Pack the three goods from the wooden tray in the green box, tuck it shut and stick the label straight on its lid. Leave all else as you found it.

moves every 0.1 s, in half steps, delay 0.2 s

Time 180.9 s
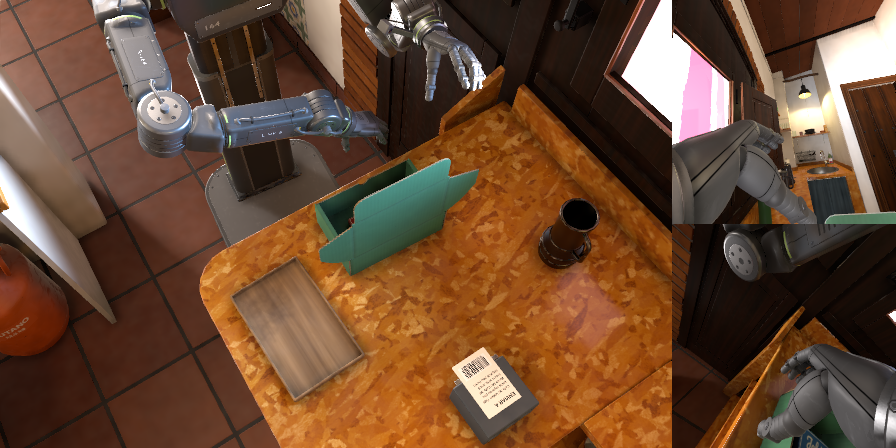C562 R498792457500600500587500549062t513502604i518576605m503577605r490577602l477576591e410728423 L537726435502545411442573536080t513510603i518411604m503410605r489410602l476412586e516783528

hold
R497488497498506494500t500498500i500503500m500502500r500503500l499504498 L503510503500500506500t500498501i500502501m500503500r500503500l500502501
R500476487498512488500t500496500i500504500m500504500r500504500l499505498 L515530499502502512500t500492501i500508501m500508500r500508500l500506503
R504454473496524476500 L535560497505502528500t500489501i500512501m500512500r500512500l500508504
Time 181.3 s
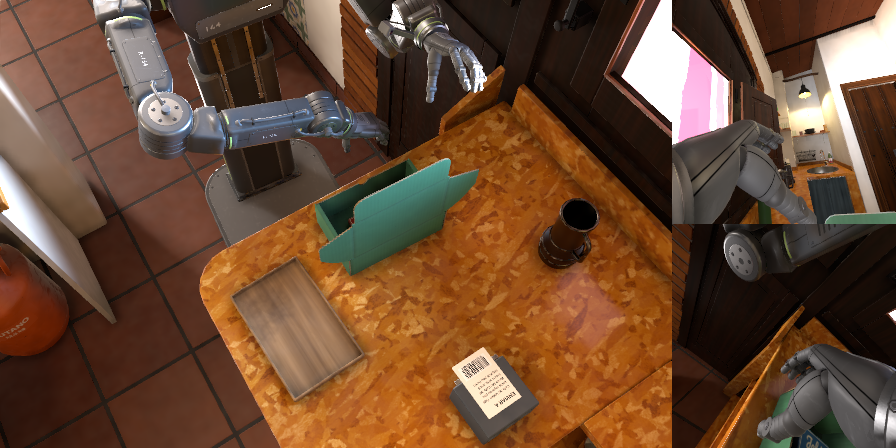C562 R498792456500600500587500549062t513502604i518576605m503577605r490577602l477576591e410728424 L537726435502545411442573536080t513510603i518411604m503410605r489410602l476412586e516783528

R507436464495534466500t500498500 L551586495506504542500t500488500i500512500m500512500r500512500
R507420460494542456500 L563608494508504554500t500488500i500511500m500512500r500512500l501506503
R509412457494546451500 L570622494508506563500t500488500i500511500m500512500r500512500l501509502
R508408455493548448500 L573630490510506566500t500486500i500512500m500512500r500512500l500513502
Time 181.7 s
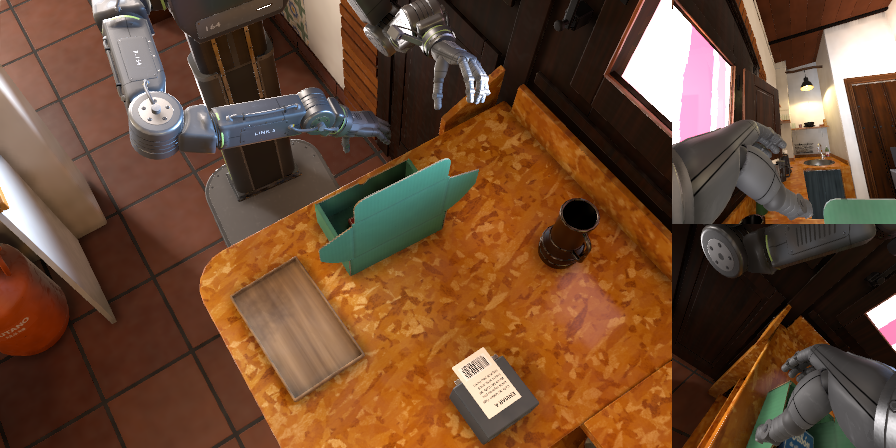C562 R499787453510599497592492539070t512498604i518580605m503580605r490581602l477580590e406726422 L541733435495546412434565538064t513500605i518423605m503422605r490422602l476419589e515785531

R511406450493550448500 L574634488510506568500t500487500i500511500m500512500r500512500l500514501
R513408445492550446500 L569632485510504568500t500497500i500502500m500501500r500506500l500508500
R514412441492552446500 L563626485512504566500t501483496i500509498m500505499r500506500l500507500
R516418435490552446500 L548608486508504556500t500499500i500504500m500504500r500503500l500501500
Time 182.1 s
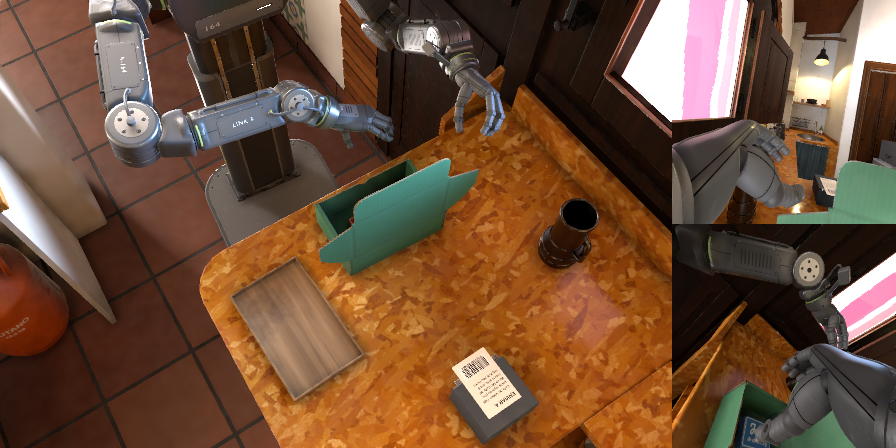C562 R502773445534593488593469516070t512498604i518580605m503580605r490581602l477580590e396731420 L552753433475545414418537543035t513484605i518437605m503436605r490436602l477433592e514785535

R517424431490552446500 L533584487508502542500t500498500l500503500
R521432425490552446500e511582534 L518554490504502526500t500495500i500503500m500502500
R522440421492552446500e524582540 L506528494503500514500t502476492i500513496m500506498
R526452415492554446500e535582547 L501510497t500501500i500499500m500501500
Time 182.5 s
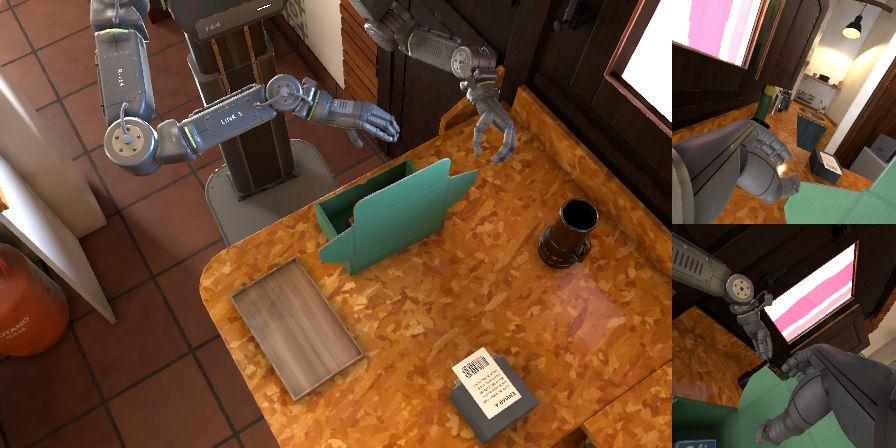C562 R506759435553580472582443494070t512498604i518580605m503581605r490581602l477580590e392744423 L560771430459539417412506547023t513478604i518442605m503441605r490442602l477438592e516784534

R527466411491554448500 Li500496501
R530484412491552448500 Lt499515504
R530500418490548453500
R525512435494538462500
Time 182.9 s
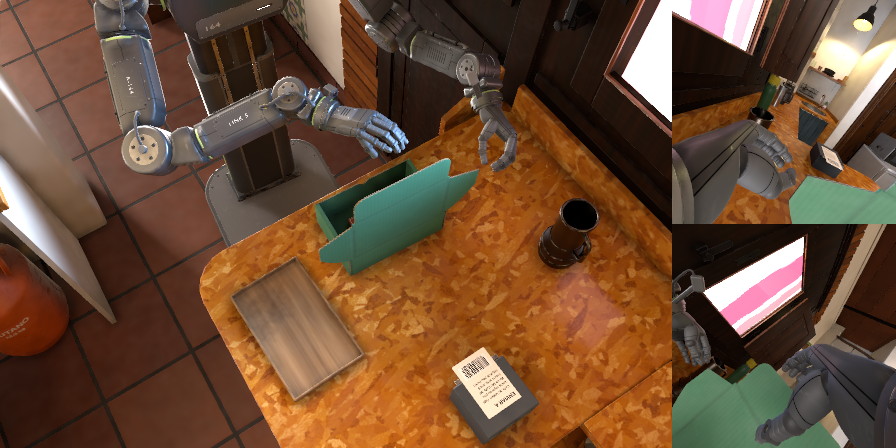C562 R510750421563562453559422477070t512498604i518580605m503581605r490581602l477580590e397756429 L562775429457537418412500547015t513472603i518445605m503444605r490442602l477440592e516784533

R519518456495528472500
R509514476496518482500
hold
R499504496
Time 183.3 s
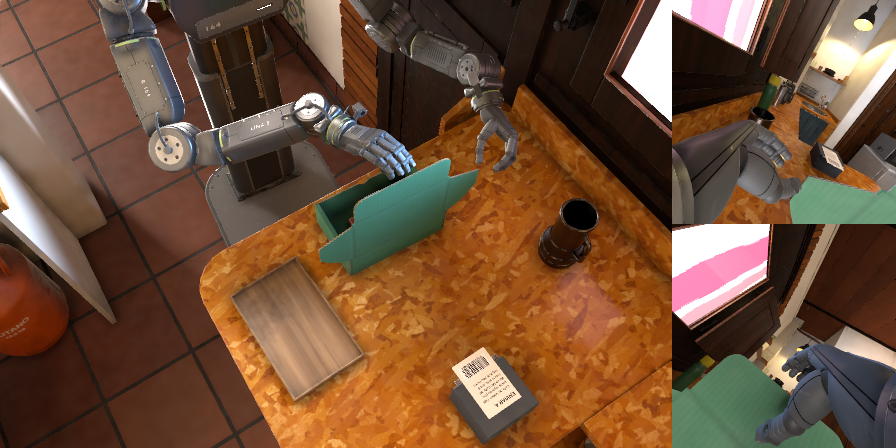C562 R515750409563544436532410469070t512498604i518580605m503581605r490581602l477580590e406767440 L562775429457537418411500547023t513479605i518443605m503443605r490442602l477440592e516784533

hold
hold
hold
hold
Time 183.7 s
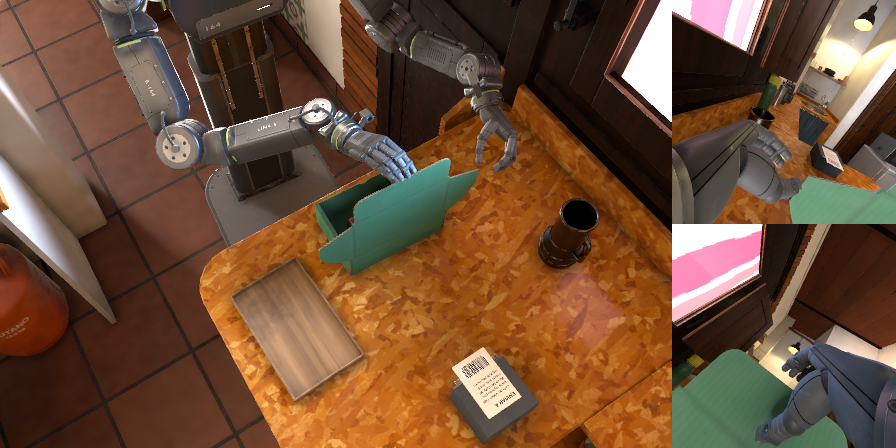C562 R516750408562542434529409469070t512498604i518580605m503581605r490581602l477580590e407768441 L562775429457537418412500547023t513479605i518443605m503443605r490442602l477440592e516784533

hold
L494496502
hold
L494496502
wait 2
R498506501
R498514501
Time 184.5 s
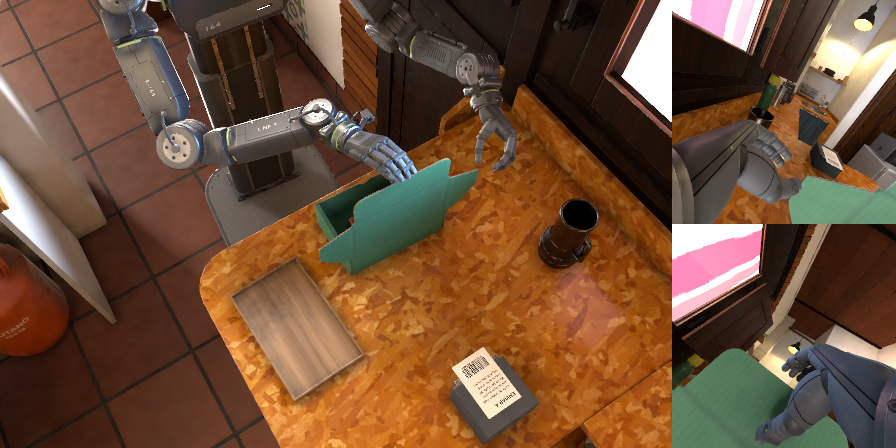C562 R516751408562542434529409469070t512498604i518580605m503581605r490581602l477580590e407768441 L561775430457537418411500547023t513479605i518443605m503443605r490442602l477440592e516784533

R499524503497498497500e497504503
R498532507494498496500
R492534513494498494500
R486534522491498492500
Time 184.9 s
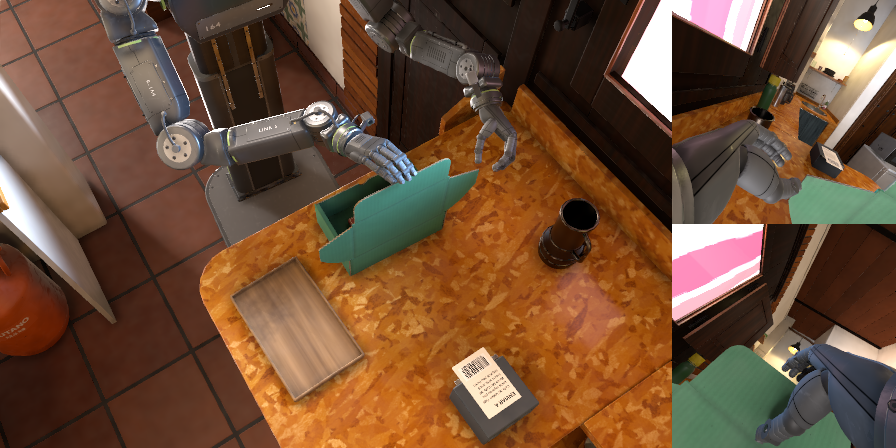C562 R516753408562541434528409470070t512498604i518580605m503581605r490581602l477580590e407768441 L561775430457537418412500547023t513479605i518443605m503443605r490442602l477440592e516784533

R483530531490498491500
R480530536490500489500
R478536541490500489500i500493501
R475544544490500491500i500490502
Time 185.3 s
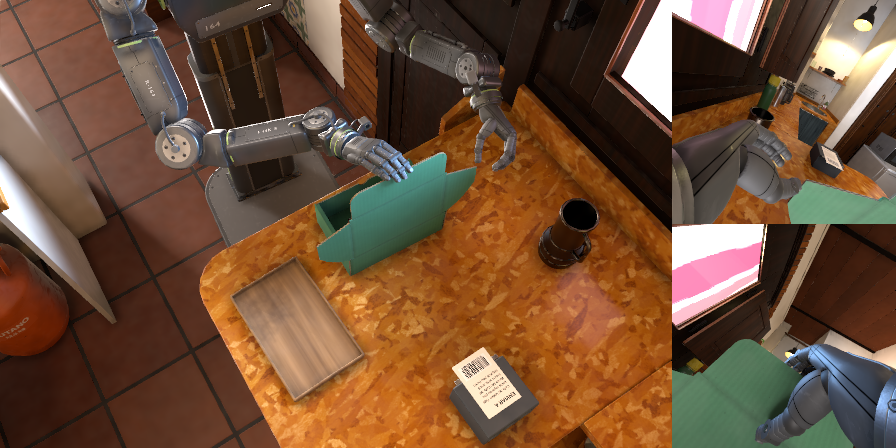C562 R514757411565535432524406475074t512498604i518587604m503582605r490582602l477582589e405771443 L561775430457537418412500547023t513479605i518443605m503443605r490442602l477440592e516784533

R473556545493500492500i499488503m500497501
R475570544496500495500i499485503r500496501l500495503
R479586537i499482504m500496501l499493503e481528525
R480588530i499484503m501497500r500497501l499494503e484522522 L499500498
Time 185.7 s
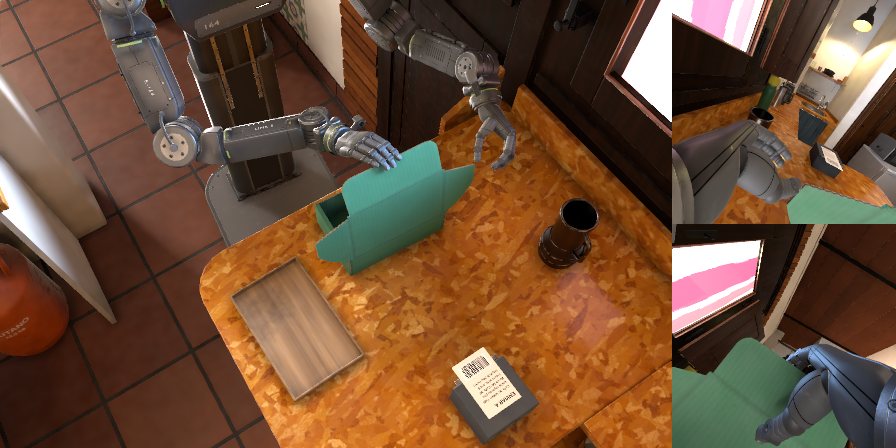C562 R510762419566527430519404481075t512498604i518589603m503583605r490584601l477586587e402775447 L561774430457537418412500547023t513479605i518443605m503443605r490442602l477440592e516784533

R485586524503500501500i500488502m500499500r500500501
R486574520505500503500t500503500i500496500m500498499r500498500l500491502
R483548525506500504500t500509500i500501500m500493500r500492499l500489502
R477518533t500513500i500503499m500492500r500490499l500489501
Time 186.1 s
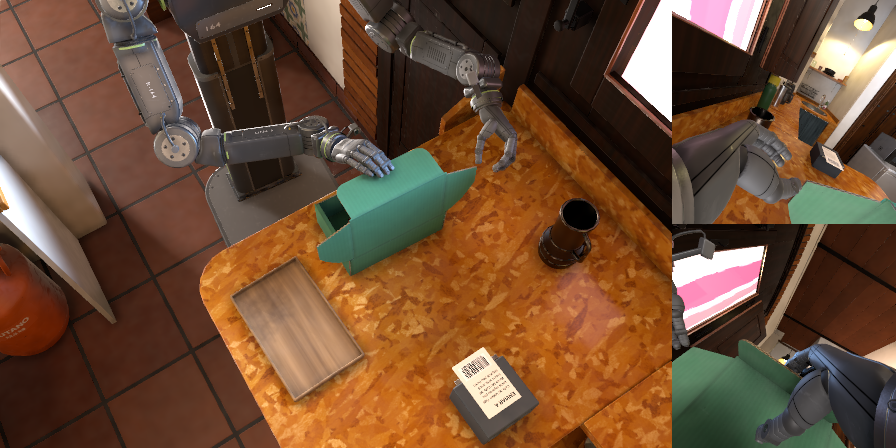C562 R508775423566526430518404481068t512498604i517578606m503580606r490580603l477579590e399779451 L561775429457537418411500547023t513479605i518443605m503443605r490442602l477440592e516784533

R463490540509500501500t500512500m500501500r500502500
R444474542515500495500t500512500l500503500
R423468528530498488500t500511500i500501500
R403472507542498482500t501500500i500498500m500498500r500501500l500505500e414510501
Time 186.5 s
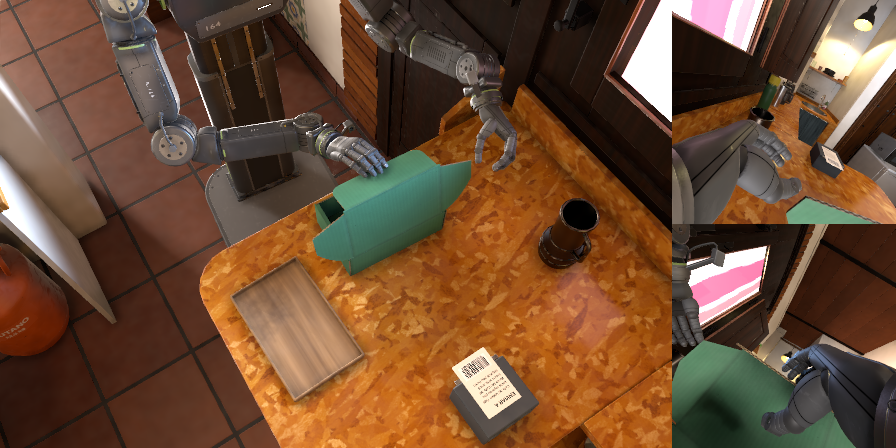C562 R505778428566530431520404478055t513511604i517580605m503577606r490577602l477568592e397782453 L561775430457537418412500547023t513479605i518443605m503443605r490442602l477440592e516784533

R394478479554498478500t500502500i500494501m500494500l500501500
R390484455561498473500t500503499i500493501m500493500
R397488433566498471500t500506499i500494501m500495500
R405492418566498471500t500499500i500501499m500498500r500499500l500498500e409476480
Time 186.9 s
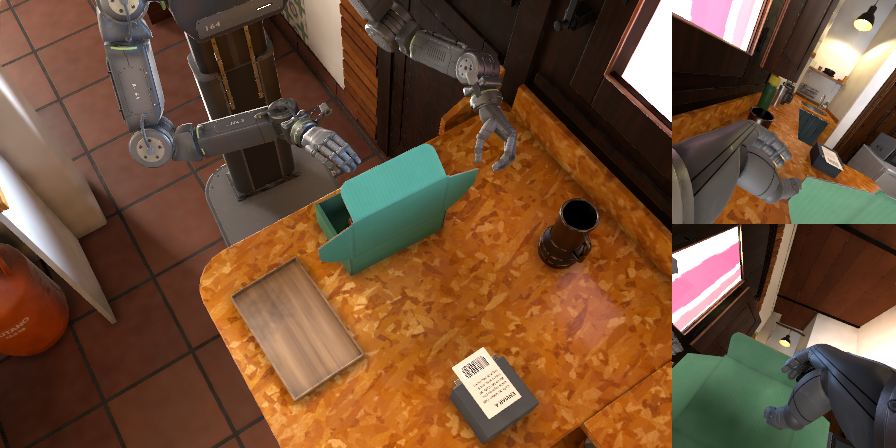C562 R491775429570538440512410457048t513516605i517577606m503576605r490580602l477574592e384784454 L561775430457537418412500547023t513479605i518443605m503443605r490442602l477440592e516784533

R419494405566498471500t500501501i500497499m500494500r500493500l500493500e421466472
R433496396566498471500i500492499m500489500r500489500l500488500e434460465
R445498388566498471500t500502500i500488500m500488500r500489500l500489500e449458462
R454500382566498471500t500502500i500488500m500492500r500489500l500496500e461456458
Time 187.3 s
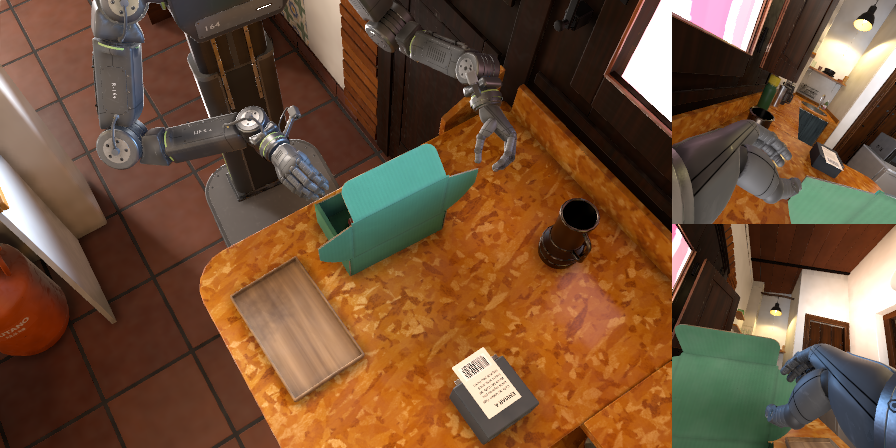C562 R477774417577546456500431428040t513518605i517573605m504570605r490576602l477569592e369781452 L561775430457537418412500547023t513479605i518443605m503443605r490442602l477440592e516784533

R463500377566498471500i500495500m500495500r500489500l500497500e470452455
R471500377566498471500i500495500m500497500r500495500e482450453
R479500382564500472500t500503499i500498500r500495500e494448451
R486502391559500476500t500509498i500495499m500497499
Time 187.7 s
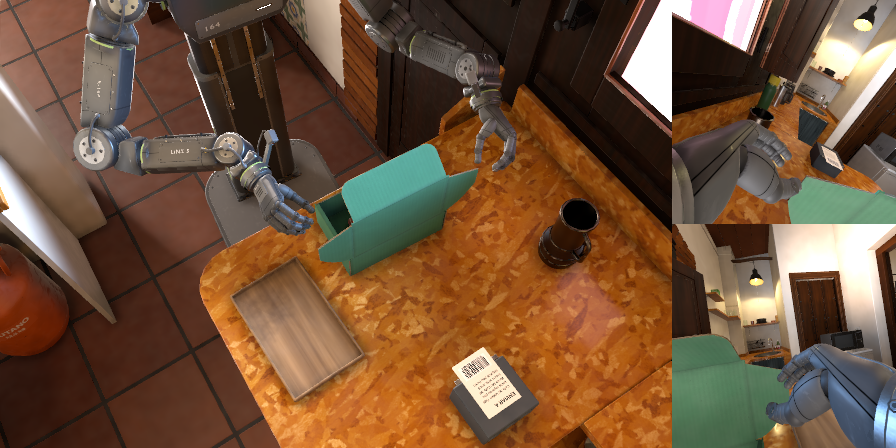C562 R470775396586545477493466406026t513521605i517561605m504559605r490561603l477560592e361772444 L561775430457537418411500547023t513479605i518443605m503443605r490442602l477440592e516784533

R495500415548500480500t500501500i500499500m500499500
R500498439535500486500t500497500i500499500
R501498466522500490500t500495501
hold
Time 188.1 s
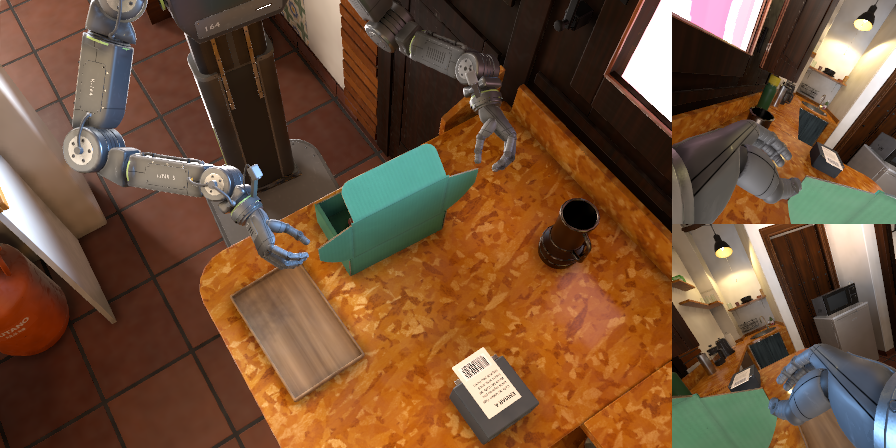C562 R469775383591540489491493401019t513525604i517557605m504557605r490558603l477560592e361767438 L561775429457537418411500547023t513479605i518443605m503443605r490442602l477440592e516784533

hold
hold
hold
hold
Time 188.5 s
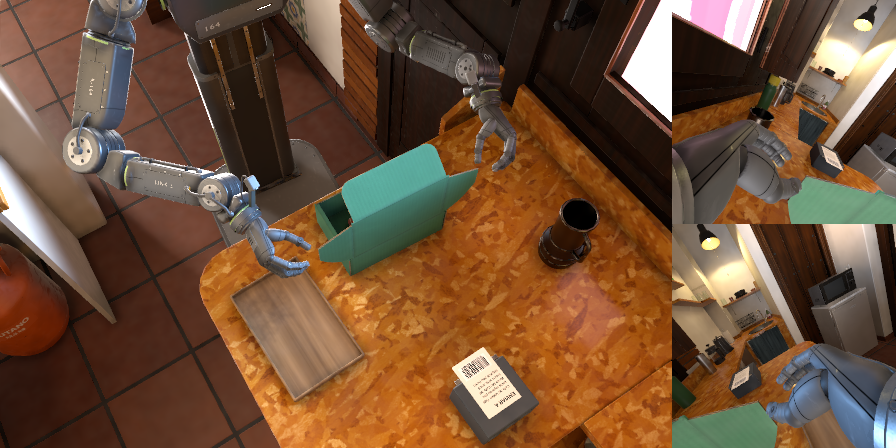C562 R469775380592538492491501400024t513521605i517557605m504557605r490558603l477560592e362764436 L561775430457537418412500547023t513479605i518443605m503443605r490442602l477440592e516784533

hold
hold
R501500504
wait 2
R499498503
hold
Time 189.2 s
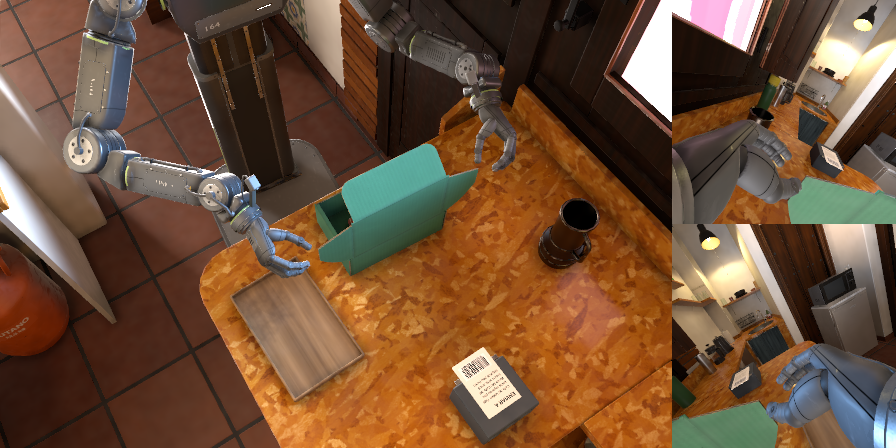C562 R470775380592538492491500400024t513521605i517557605m504557605r490558603l477560592e362764436 L561775430457537418412500547023t513479605i518443605m503443605r490442602l477440592e516784533

hold
R505498503500496500500 L494498500500504500500
R513498506500490500500 L488496496500508500500
R529498511500480500500 L477496487500518500500
R542496518500472500500t500503500i500498500m500497500r500496500l500497500 L465496478500526500500t500496500i500503500m500503500r500503500l500503500
R547496520498470501500t500506500i500496500m500495500r500494500l500495500 L458498474500528500500t500494500i500505500m500505500r500505500l500505500
R546496523500474500500i500496500m500495500r500494500l500495500 L455498473500526500500m500505500r500505500l500505500
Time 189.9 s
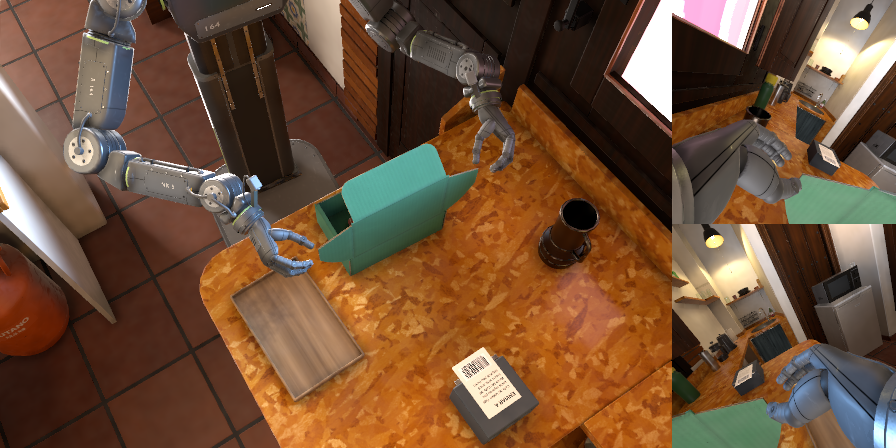C562 R473775381593538497497500400024t513521605i517557605m504557605r490558603l477560592e364762434 L559774428452537420414500551023t513479605i518443605m503443605r490442602l477440592e518783532

R536496520500482500500t500505500i500496500m500495500r500494500l500495500 L461498479500518500500t500495500i500505500m500505500r500505500l500505500
R527496516t500504500i500496500m500495500r500494500l500494500 L470498487t500495500i500505500m500505500r500505500l500506500
Rt500504500i500496500m500495500r500494500l500494500 L481496494i500505500m500505500r500505500l500506500
Rt500505500i500496500m500495500r500494499l500494500 Lt500495500i500505500m500505500r500506500l500506500
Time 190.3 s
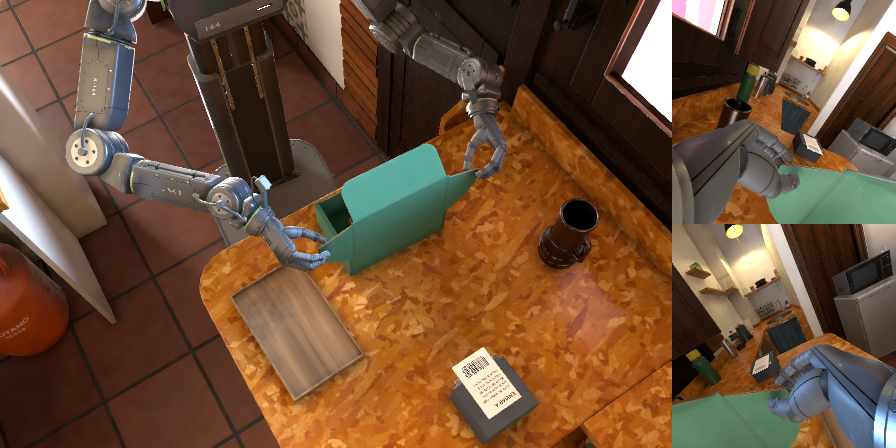C562 R479775384592538509510500400013t513527605i517553605m504552605r490552603l477554592e367759431 L553774425443537427421500561012t513473605i518448605m503448605r490447602l477445592e519782531

Rt500500499i500495500m500494500r500494499l500499500 Lt500495500i500505500m500505500r500506500l500506500
Ri500495500m500494500r500499499 Lt500498500i500506500m500505500r500500499l501502499
Rt500499500i500495500 Lt500496498i500502499m500501499r500502499l502502499
R499500503i500495500 Lt501489495i500504497m500502498r500503499l502502499
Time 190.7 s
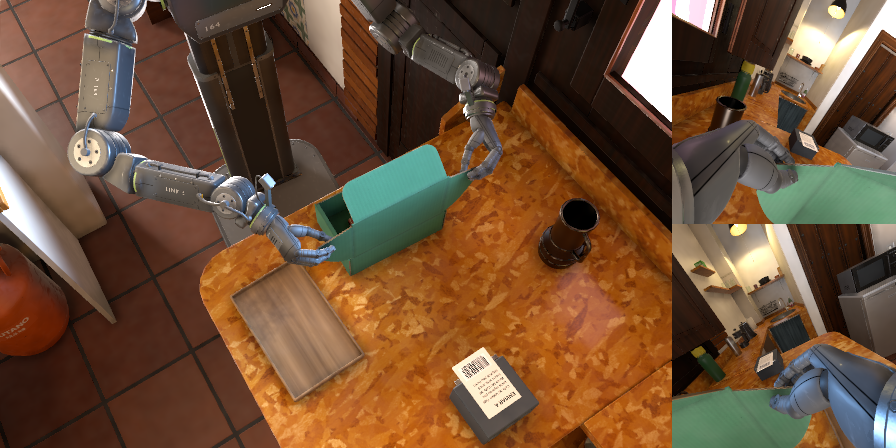C562 R481775385592538511511500401005t512529605i517548605m504546606r489546603l476549592e368759431 L551774424442537428422500563002t513469605i518454606m503454606r489452603l475451592e519782530

Rt501508498i500497498m500498498r500499500l500499499 Lt501487495i499504497r500502499l501500500
Rt502516494i500494496m500497497l500498499 Lt501485495i499506497m500504498r500502499
Rt503521491i499493495m500495496r500498499 Lt501485495m500505499r501503499l501501500
Rt502519492r501497499l500499500 L498498501500500500500t502484495i500507498r501502499
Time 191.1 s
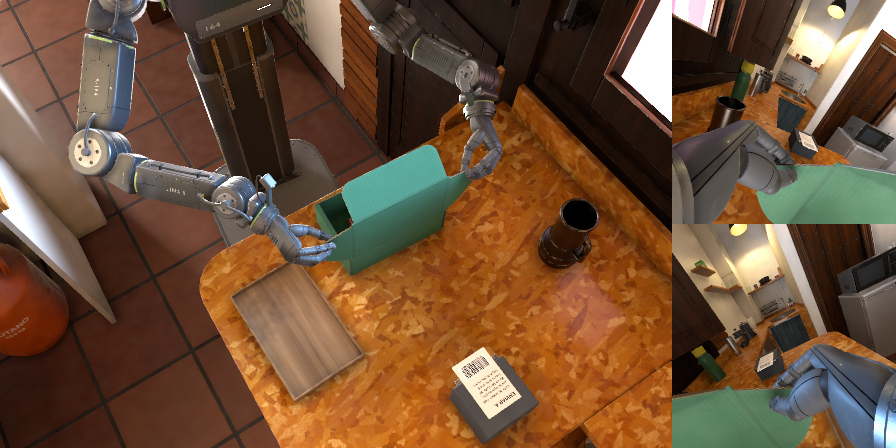C562 R481775385592538511511500401002t512528605i517543605m503543606r489546602l477550592e368759431 L551774424442537428422500563000t513468604i518457605m503455605r489453602l476452592e519782530

Rt502518493m501493497r501496498 Lt502484494i500508497m501506498r501503499
Ri500493497r501497499 Lt502482493i500509496m501506497l501502499
R496498501l501498500 Li499509496
R496498506500506500500 L493500504500494500500t502480492i499509496
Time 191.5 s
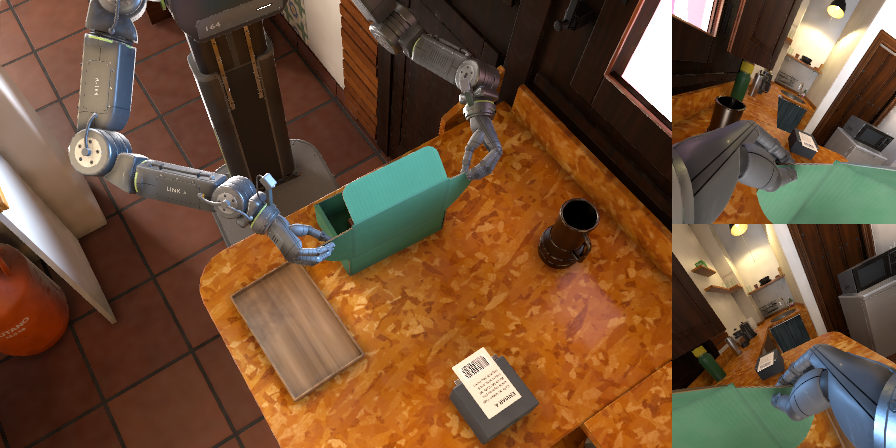C562 R481775385592538511512500401000t512531603i516542604m503543605r490545602l477549592e368759431 L551774424442537428422500563000t513467605i518456605m503455606r490453602l476452592e519782530

R495498510500514500500 L491498510500484500500t502479491i498510495m500507496
R492500520500528500500e513548532 L484498516500470500500
R491500528499542498500e524566547 L478498522500458500500
R491500535499554498500e538576557 L473498526498448501500
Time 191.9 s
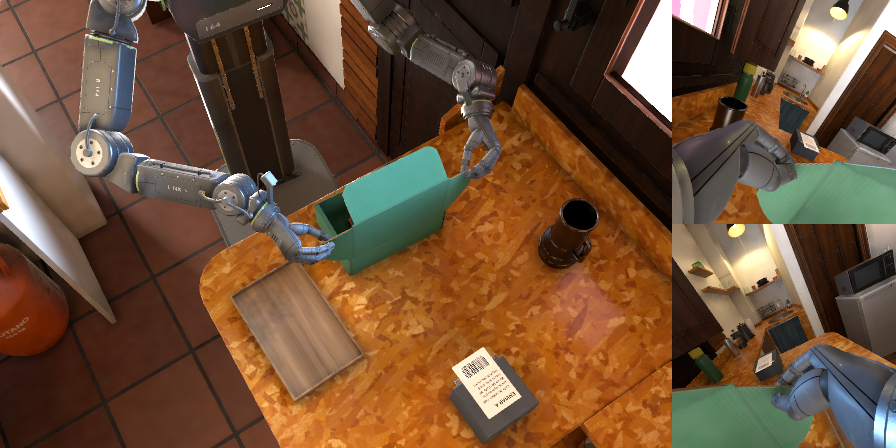C562 R481775386592538507508500400000t512531604i517542604m504543605r490545602l477549592e368761432 L551774424445538426420501560000t513467605i517456605m503455606r490453602l476453591e518783530

R492500539499562498500 L469500527499440503500e385548490
R495500542501566497500 L467500526499436503500e379542486
R498500543501566497500 L464500525499434503500e378534482
R500500544501564497500 L461500523498436501500e384524480
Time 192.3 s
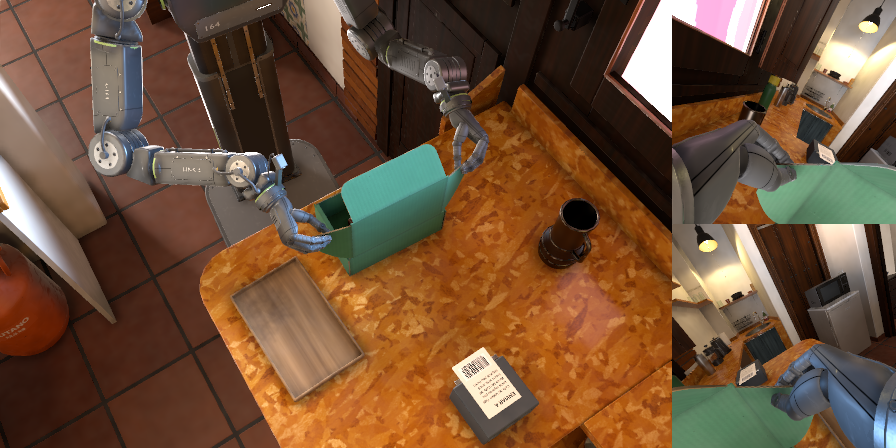C562 R480775390591538482481499402000t512531604i517542604m504543605r490545602l477549592e372771439 L547774427467538414407501536000t512467604i516456605m503455606r490453602l475452591e505789532

R503500546499560498500e598554579 L461500522498440501500e389516478
R505502547500550500500i500494498r500496498l500497499e590548579 L460500520498452501500e405508481
R507504546502538499500e575538574 L460502520498464501500e425504489
R508504544502520499500e549526557 L461502517498480501500e453504505
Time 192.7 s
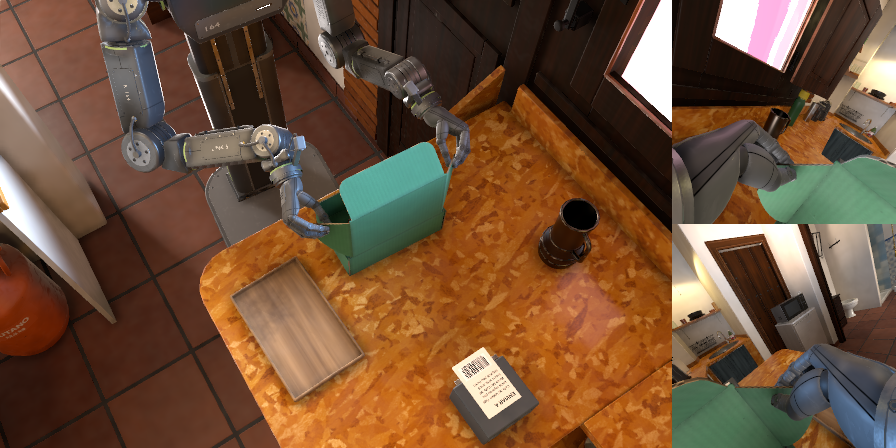C562 R480775395580538453450499413000t512531604i517542604m504543605r490546602l477549592e384781449 L543775430497538408400501503000t512467604i516457605m503455606r490452603l475452591e487794530

R510506541502506499500e527520544 L463504515498494501500e481504519
R510506537500496500500e510514530 L463504510498504501500i501510496m501509495r500504498l500500501e501504527
R512508536500492500500 L463506508500510500500e511504532
R513508533500490500500 L461508505500512500500t502486495i501507498m501507497r500501499l501500500e517502532
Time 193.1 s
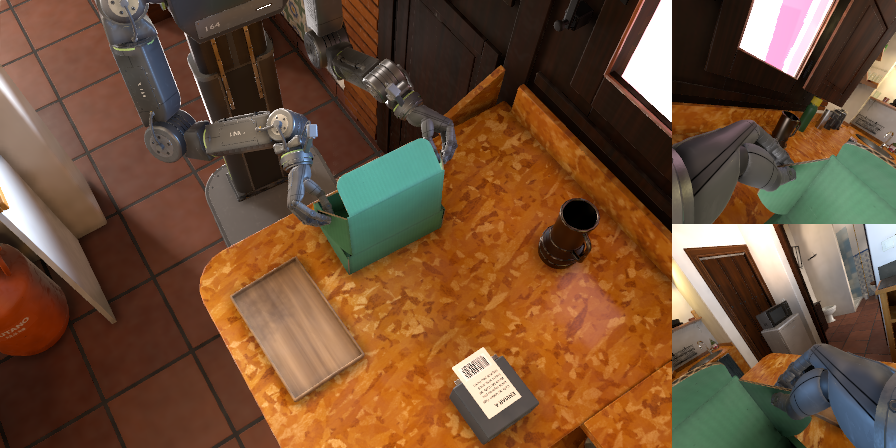C562 R481776401574538445440500420000t513532604i517542604m504543605r490544601l477547591e393786459 L537776433507537407400500492000t512466604i516456605m503455606r490453602l476454591e478795530

R516510535500488500500 L463508504500512500500t502485494i499508497l502502499e519502532
R513514533499488498500t500516493i500492496r500501501 L464512506500510500500t501482493i499509497m500507497e518500534
R510520537499488498500 L465516510498510501500t501480491i499511495l501501500e515500537
R505528539499490496500 L468526517496508499500t501478490m500507496e515500550
